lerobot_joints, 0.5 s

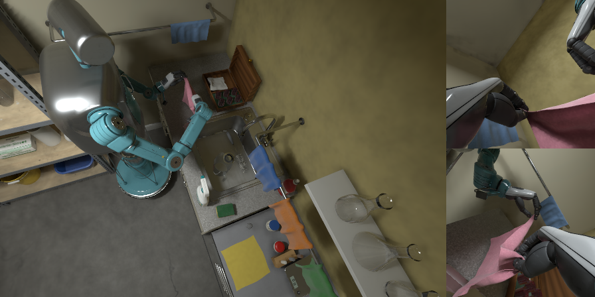R joints 38 23 -42 93 73 -64 -55, 456 -26 193, 21 24 -95, 0 97 24, 0, tips 15 43 122, 21 55 124, 4 54 123. L joints -1 22 -47 106 74 63 -74, 434 148 249, 96 16 -22, -21 -5 -98, 0, tips 14 -45 122, 21 -53 125, 4 -51 124. Torso joints 525. Base. Camera 172 -710 1278, 27 32 -91, 92 -36 15
{"right_j1.pos": 37.5, "right_j2.pos": 23.1, "right_j3.pos": -41.9, "right_j4.pos": 93.3, "right_j5.pos": 72.9, "right_j6.pos": -63.6, "right_j7.pos": -54.7, "right_grip.pos": 0, "right_thumb_x.pos": 14.9, "right_thumb_y.pos": 43.3, "right_thumb_z.pos": 121.6, "right_index_x.pos": 21.2, "right_index_y.pos": 55.3, "right_index_z.pos": 124.4, "right_middle_x.pos": 4.0, "right_middle_y.pos": 54.4, "right_middle_z.pos": 123.1, "left_j1.pos": -1.1, "left_j2.pos": 21.6, "left_j3.pos": -47.2, "left_j4.pos": 105.6, "left_j5.pos": 74.3, "left_j6.pos": 63.2, "left_j7.pos": -73.5, "left_grip.pos": 0, "left_thumb_x.pos": 13.7, "left_thumb_y.pos": -44.8, "left_thumb_z.pos": 122.4, "left_index_x.pos": 20.6, "left_index_y.pos": -53.4, "left_index_z.pos": 125.3, "left_middle_x.pos": 4.4, "left_middle_y.pos": -51.4, "left_middle_z.pos": 123.6, "t1.pos": 525.5, "forward.pos": 0.0, "left.pos": 0.0, "turn_left.pos": 0.0}

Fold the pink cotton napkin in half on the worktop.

{"right_j1.pos": 37.2, "right_j2.pos": 22.8, "right_j3.pos": -42.5, "right_j4.pos": 93.2, "right_j5.pos": 71.9, "right_j6.pos": -63.3, "right_j7.pos": -54.4, "right_grip.pos": 0, "right_thumb_x.pos": 16.6, "right_thumb_y.pos": 54.8, "right_thumb_z.pos": 116.7, "right_index_x.pos": 19.8, "right_index_y.pos": 46.1, "right_index_z.pos": 121.1, "right_middle_x.pos": 4.1, "right_middle_y.pos": 52.4, "right_middle_z.pos": 122.3, "left_j1.pos": -1.7, "left_j2.pos": 22.1, "left_j3.pos": -47.2, "left_j4.pos": 106.1, "left_j5.pos": 74.6, "left_j6.pos": 62.8, "left_j7.pos": -73.7, "left_grip.pos": 0, "left_thumb_x.pos": 17.6, "left_thumb_y.pos": -58.6, "left_thumb_z.pos": 116.5, "left_index_x.pos": 19.7, "left_index_y.pos": -39.7, "left_index_z.pos": 119.5, "left_middle_x.pos": 4.6, "left_middle_y.pos": -48.9, "left_middle_z.pos": 122.4, "t1.pos": 525.5, "forward.pos": 0.1, "left.pos": 0.0, "turn_left.pos": 0.0}
